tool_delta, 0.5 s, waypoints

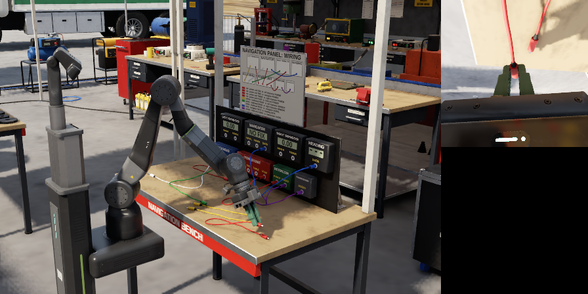R 129 802 1800, 38 87 -31, 63 0 78, 12. Base. Camera 878, 0 28 96, 100 0 0

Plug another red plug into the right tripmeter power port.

R480591387472497451488 B500500500
